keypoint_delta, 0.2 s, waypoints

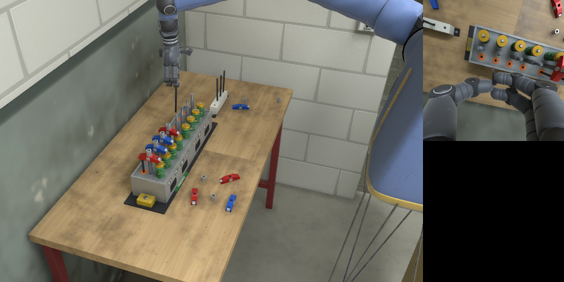R -149 900 1617, 5 100 -2, -14 -2 -99, 0, tips 0 -11 158, 15 11 161, -15 6 159. Base. Camera 1162, 0 60 80, 100 0 0

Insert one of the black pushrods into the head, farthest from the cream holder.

R491503452500499504498499495t500504498i500495497m500501500 B500500500
